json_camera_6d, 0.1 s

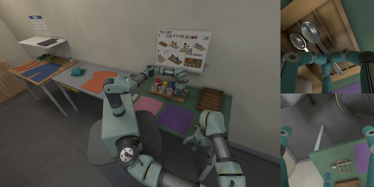R 323 286 672, 12 74 66, -18 -64 75, 142, tips 0 -82 147, 71 41 147, -71 41 147. L 384 6 1235, 13 73 67, 85 26 -45, 5, tips 0 15 132, 7 -6 132, -6 -5 132. Base. Camera 892, -13 -74 -66
{"right": {"position": [0.323, 0.286, 0.672], "rotation": [-0.976, 0.210, -0.054, -0.178, -0.636, 0.751], "gripper": 0.142, "thumb": [0.000, -0.082, 0.147], "index": [0.071, 0.041, 0.147], "middle": [-0.071, 0.041, 0.147]}, "left": {"position": [0.384, 0.006, 1.235], "rotation": [0.503, -0.631, 0.591, 0.854, 0.257, -0.452], "gripper": 0.005, "thumb": [0.000, 0.015, 0.132], "index": [0.007, -0.006, 0.132], "middle": [-0.006, -0.005, 0.132]}, "base": [0.000, 0.000, 0.000]}

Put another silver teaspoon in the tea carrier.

{"right": {"position": [0.323, 0.286, 0.672], "rotation": [-0.976, 0.210, -0.054, -0.178, -0.636, 0.751], "gripper": 0.142, "thumb": [0.000, -0.082, 0.147], "index": [0.071, 0.041, 0.147], "middle": [-0.071, 0.041, 0.147]}, "left": {"position": [0.385, 0.011, 1.241], "rotation": [0.503, -0.631, 0.590, 0.854, 0.258, -0.452], "gripper": 0.000, "thumb": [0.000, 0.012, 0.131], "index": [0.005, -0.003, 0.129], "middle": [-0.003, -0.002, 0.129]}, "base": [0.000, 0.000, 0.000]}
